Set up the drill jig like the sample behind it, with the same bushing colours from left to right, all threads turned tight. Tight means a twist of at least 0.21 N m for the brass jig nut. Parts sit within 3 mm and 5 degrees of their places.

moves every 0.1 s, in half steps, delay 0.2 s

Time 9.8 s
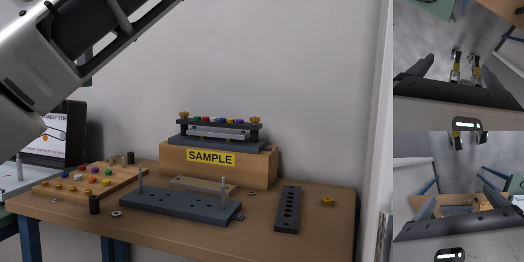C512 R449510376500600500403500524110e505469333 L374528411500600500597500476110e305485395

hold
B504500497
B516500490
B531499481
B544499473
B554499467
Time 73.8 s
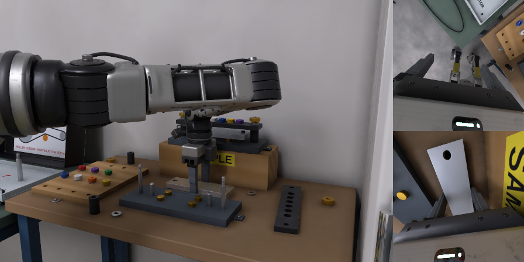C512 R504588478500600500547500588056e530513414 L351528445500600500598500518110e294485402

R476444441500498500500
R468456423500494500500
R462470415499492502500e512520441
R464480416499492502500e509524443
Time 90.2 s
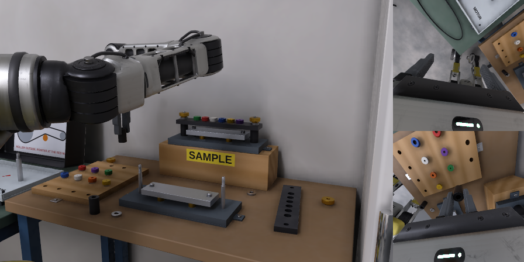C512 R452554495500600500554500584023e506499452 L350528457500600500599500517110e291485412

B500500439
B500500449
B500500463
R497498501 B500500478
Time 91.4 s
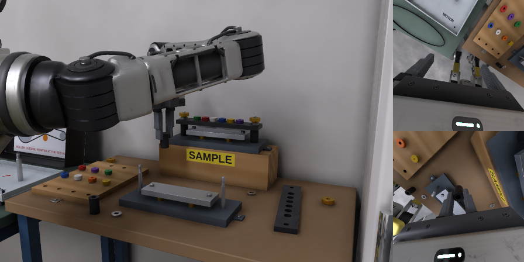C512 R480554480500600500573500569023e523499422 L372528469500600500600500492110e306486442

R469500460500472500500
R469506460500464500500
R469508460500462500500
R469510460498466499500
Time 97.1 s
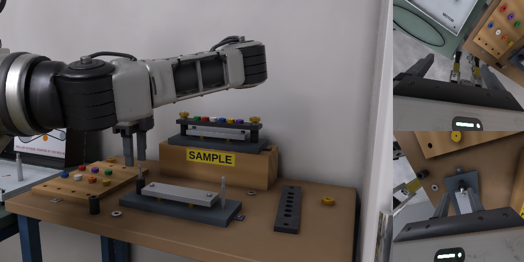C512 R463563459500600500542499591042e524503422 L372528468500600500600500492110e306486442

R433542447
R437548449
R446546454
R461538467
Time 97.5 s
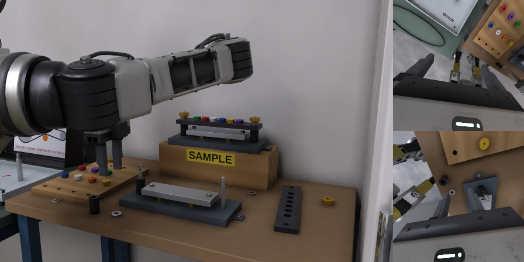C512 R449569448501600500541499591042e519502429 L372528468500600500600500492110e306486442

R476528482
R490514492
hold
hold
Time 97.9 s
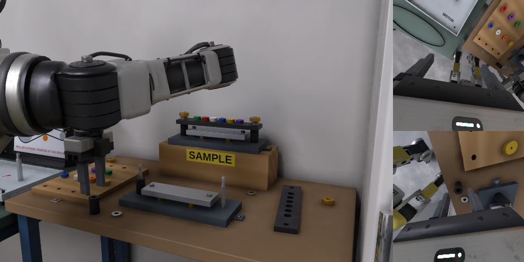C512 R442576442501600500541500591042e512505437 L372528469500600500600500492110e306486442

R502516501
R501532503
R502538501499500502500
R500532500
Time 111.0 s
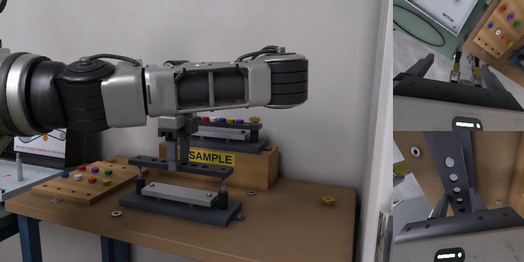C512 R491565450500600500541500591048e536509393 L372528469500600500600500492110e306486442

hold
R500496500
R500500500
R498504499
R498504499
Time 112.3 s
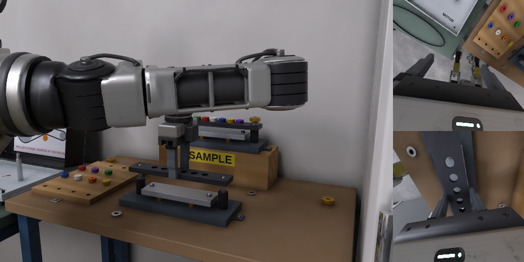C512 R491570450500600500542500591048e536510394 L372528469500600500600500492110e306486442

R500506500
R498504499
R498504499
R498504499
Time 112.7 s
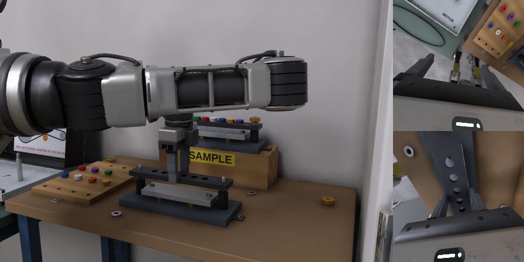C512 R491572450500600500542500591048e536511394 L372528469500600500600500492110e306486442

R498506499
R498504499
R498500499
hold
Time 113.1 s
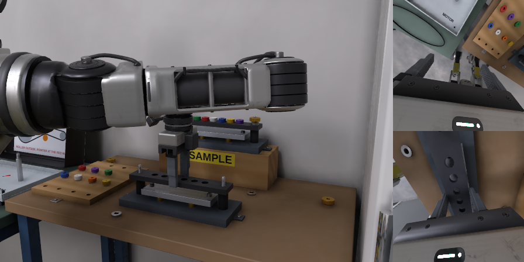C512 R491574450500600500542500591048e536511394 L372528469500600500600500492110e306486442

hold
R500494500
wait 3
R498500499500500500514
hold
hold
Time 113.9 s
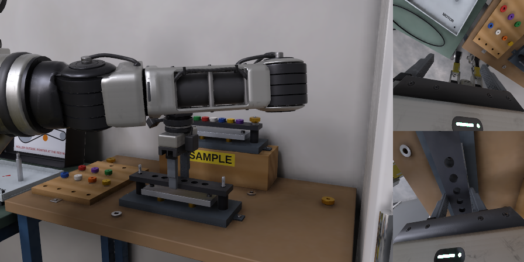C512 R491575450500600500542500591048e536511394 L372528469500600500600500492110e306486442

hold
R497494498
R487476495
R463466489500500500480
R422474475
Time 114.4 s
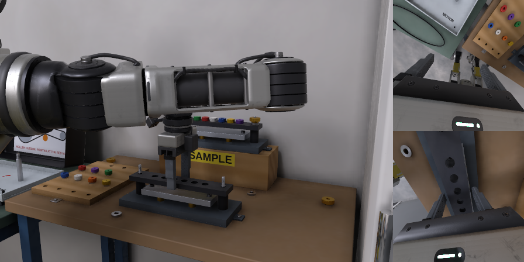C512 R491575450500600500542500591062e536511394 L372528469500600500600500492110e306486442

R389490466
R376502459e469476593
R386520462
R409550470
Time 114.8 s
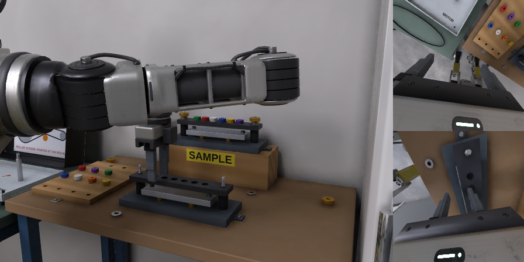C512 R479570446500600500542500591042e534508403 L372528468500600500600500492110e306486442

R438570479
R469566490
R489546496
R498522499
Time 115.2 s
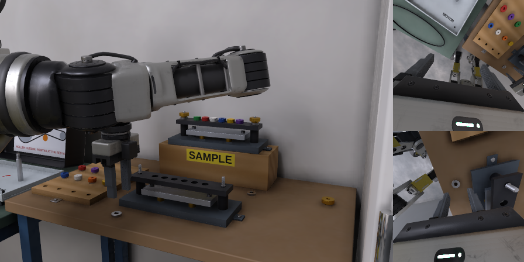C512 R457578439501600500542500591042e525509422 L372528469500600500600500492110e306486442

hold
hold
hold
R500510500
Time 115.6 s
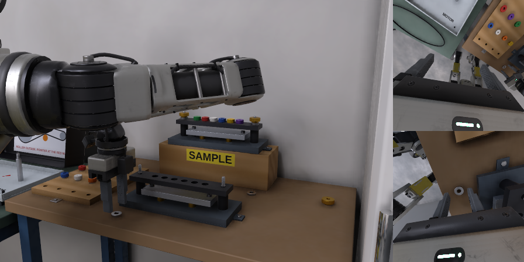C512 R455585438500600500542500591042e524512424 L372528469500600500600500492110e306486442

R502520501
R502524501
R502520501
R500514500
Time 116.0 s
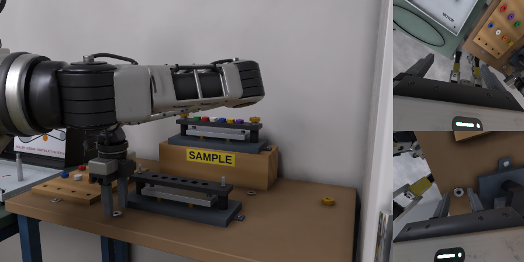C512 R456587439500600500542500591042e524513424 L372528469500600500600500492110e306486442

hold
R500502500
R500500500500500500460
R500500500500500500460
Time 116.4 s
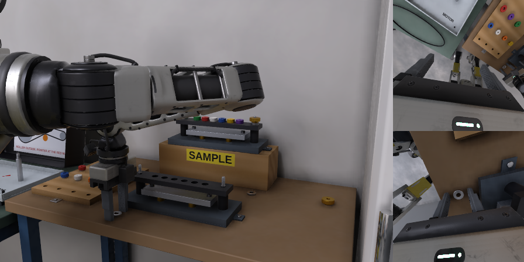C512 R456590439500600500542500591042e523515425 L372528469500600500600500492110e306486442

R500500500500500500460
R500500500500500500490
R500500500500500500490
R500500500500500500490
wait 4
R500474500e502480497 Le498500499
R501444503e504464493
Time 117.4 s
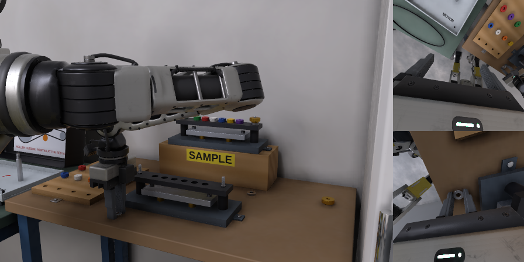C512 R456590439500600500542500591023e523515425 L372528469500600500600500492110e306486442

R505416512
R511404522
R521410544
R529428567
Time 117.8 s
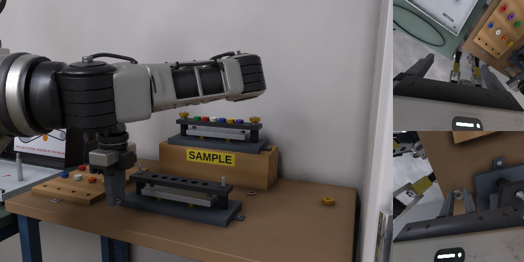C512 R456579440500600500542500591023e524509423 L372528469500600500600500492110e306486442

R536452584
R537476587
R529500564e496496507
R517514535
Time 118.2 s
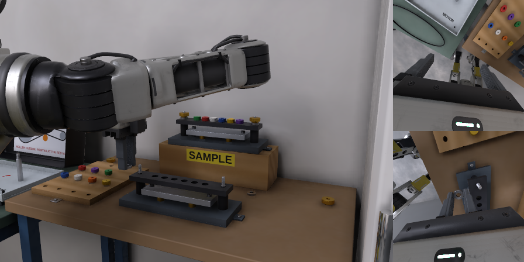C512 R462564452500600500542500591023e526503420 L372528468500600500600500492110e306486442

R507512516
hold
hold
hold
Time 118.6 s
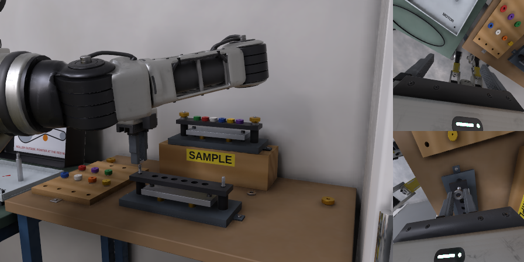C512 R466565462500600500542500591023e525503421 L372528468500600500600500492110e306485442

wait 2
R500504500
R500506500
R500508500
R500510500
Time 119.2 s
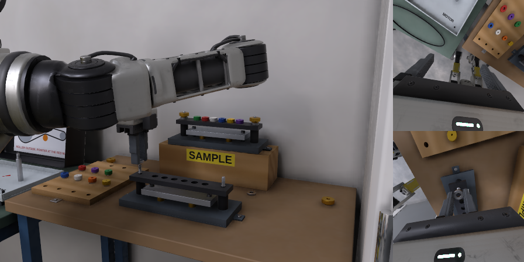C512 R466565462500600500541500591023e525503421 L372528469500600500600500492110e306485442

R500512500
R500512500
R500512500
R500512500
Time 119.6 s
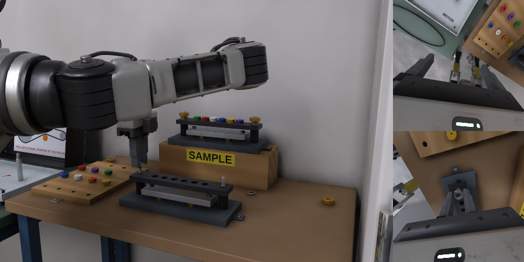C512 R466567462500600500542500591023e525504421 L372528469500600500600500492110e306485442

R500512500
R500512500
R500512500
R500510500
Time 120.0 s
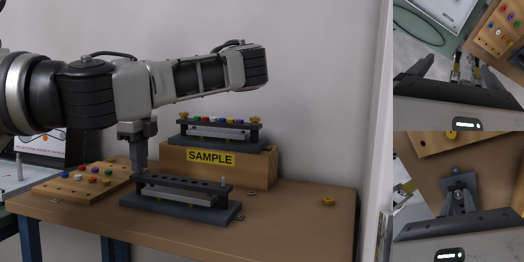C512 R466570462500600500541500591023e525505421 L372528469500600500600500492110e306485442

R500510500
R500510500
hold
hold
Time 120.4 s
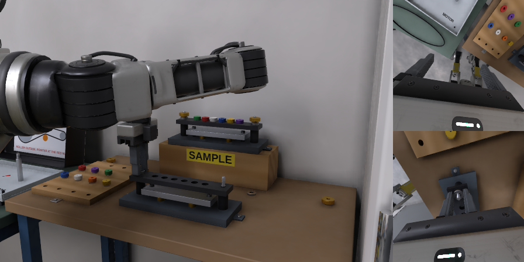C512 R466572462500600500542500591023e525506422 L372528469500600500600500492110e306485442

R500502500500500500513
hold
hold
hold
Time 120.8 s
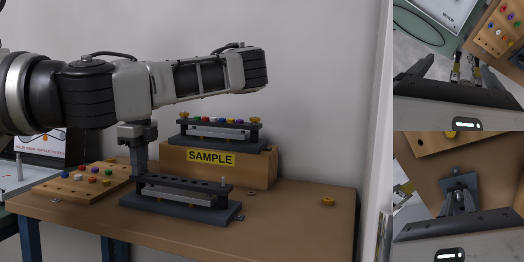C512 R466572462500600500542500591035e525506422 L372528468500600500600500492110e306485442

R501492498
R503468499
R523446504500504500520
R562438507500516500500
R595450509500538500500
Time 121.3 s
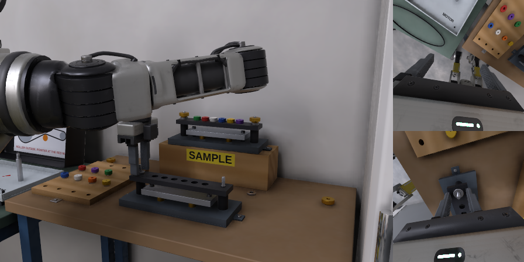C512 R466570462500600500542500591036e525505421 L372528469500600500600500492110e306486442

R615472511500572500500
R621488512500596500500
R625496514500604500500e520508443
R625496514501604498500e515506453
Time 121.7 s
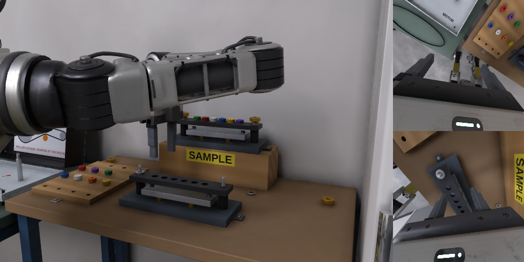C512 R484560464500600500566500575056e531505409 L372528468500600500600500492110e306485442

R624496512501604498500e510510465
R624496512498606499500e506506476
R624496512500606500500
R614514513501588498500
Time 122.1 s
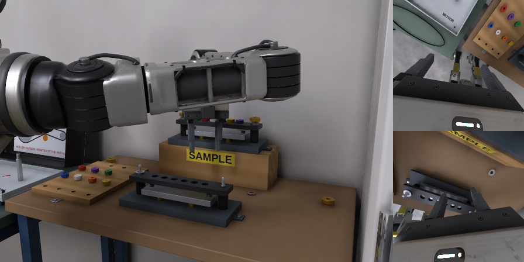C512 R510558466500600500600500508056e535507398 L372528469500600500600500492110e306486442

R597552510501550498500
R572586510499520497500
R542604507
R517598503
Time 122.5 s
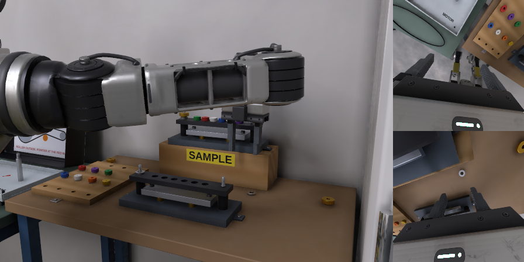C512 R534563469499600500586501449056e535509396 L372528468500600500600500492110e306486442

R504574500
R499546502502498501500
R499520502
hold
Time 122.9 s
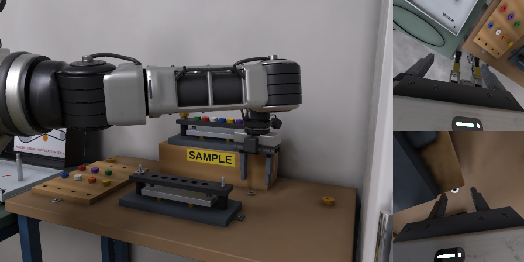C512 R541582469500600500585500447056e535512399 L372528469500600500600500492110e306486442

hold
R488498480
R478496461500498500500
R473494453500484500500
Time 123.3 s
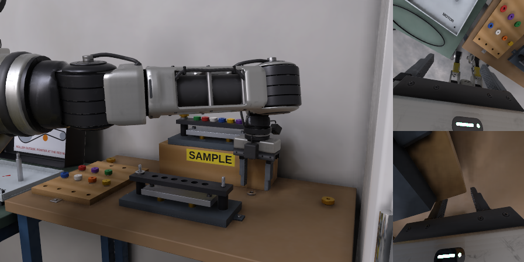C512 R540584469500600500585500447056e535513399 L372528469500600500600500492110e306486442

R476496457500466500520
R479498463500438500500
R484498471500416500500
R489498483498406499500
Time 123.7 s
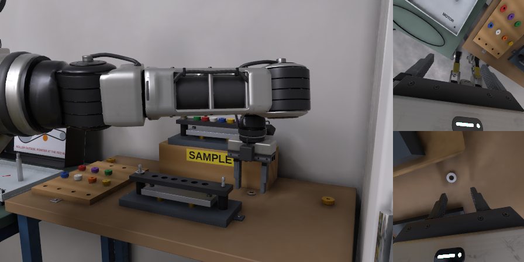C512 R536583461500600500591500458060e537514390 L372528468500600500600500492110e306486442

R494500494498404499500
R500502509500404500500
R505504524500404500500e498492524 Le502500501
R509504530500406500500
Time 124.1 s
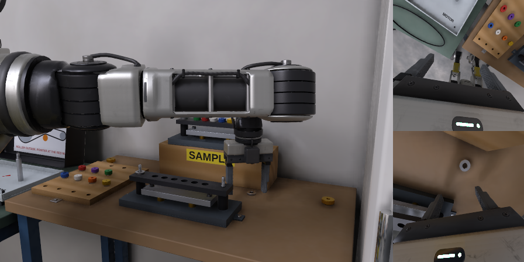C512 R533583457500600500599500513076e537514386 L372528468500600500600500492110e306486442

R510502531500408500500
R511504526500426500500
R511502526500450500500
R506502517500474500500
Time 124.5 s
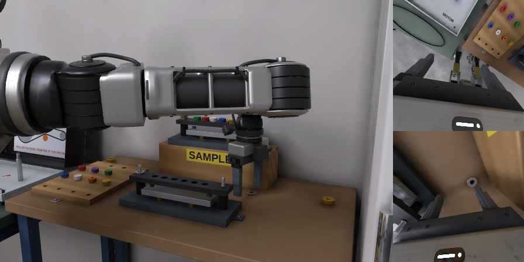C512 R534584461500600500568500573076e536513392 L372528469500600500600500492110e306486442

R501502507
hold
hold
R501510498
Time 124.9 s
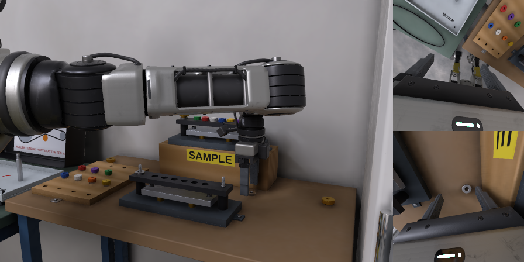C512 R536584466500600500541500591076e536513395 L372528469500600500600500492110e306486442

R499520497
R499524497
R500522500
R500514500
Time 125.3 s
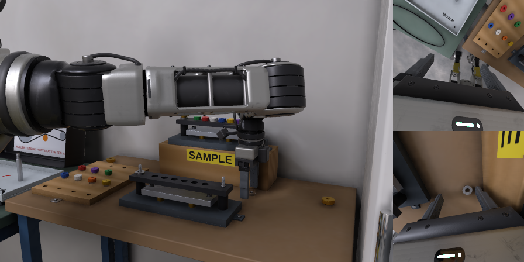C512 R536586465500600500541500591076e536513396 L372528469500600500600500492110e306486442

R499506502
hold
hold
R500500500500500500460
R500500500500500500460
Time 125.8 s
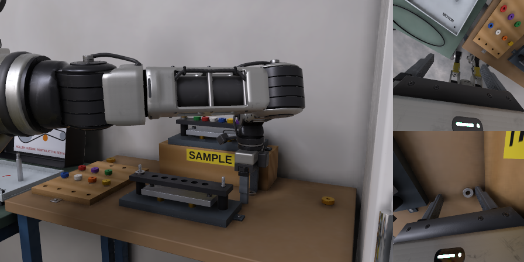C512 R536590465500600500541500591076e536514396 L372528469500600500600500492110e306486442

R500500500500500500460
R500500500500500500465
hold
hold
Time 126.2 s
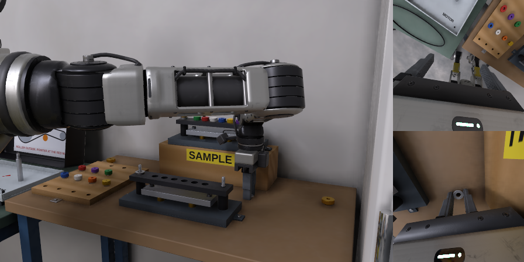C512 R536590465500600500541500591023e536514396 L372528469500600500600500492110e306486442

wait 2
R499474497
R497444494
R487412482
R475398463
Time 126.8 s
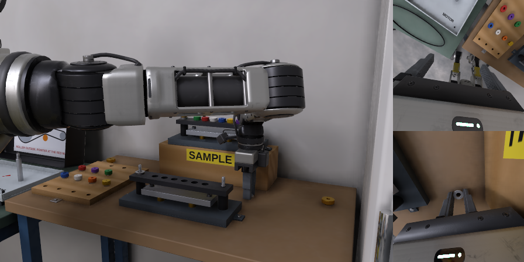C512 R536589465500600500541500591023e536514396 L372528469500600500600500492110e306486442

R454412435
R439438411
R434458404
R439472411
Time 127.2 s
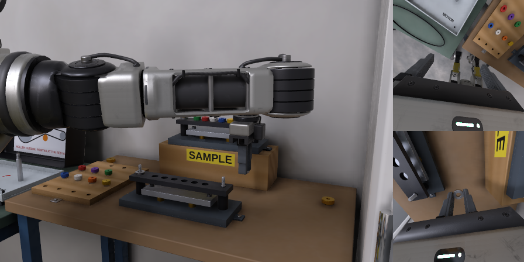C512 R530569458500600501541499591023e537512385 L372528469500600500600500492110e306486442

R457494437e492518452
R476512466e495514476
R489514487e498508492
hold
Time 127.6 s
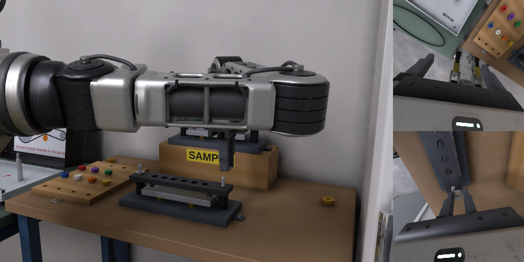C512 R518563440501600501541499591023e536516371 L372528468500600500600500492110e306486442

hold
hold
R500502500
R500504500
R500506500
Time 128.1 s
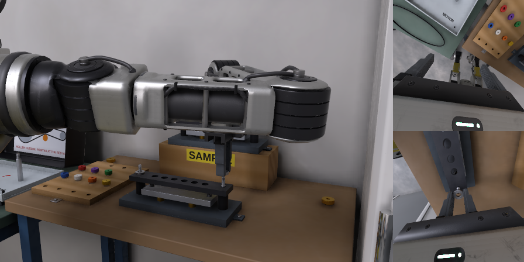C512 R517564439500600500541500591023e536517369 L372528469500600500600500492110e306486442

R500510500
R500512500
R500512500
R500512500
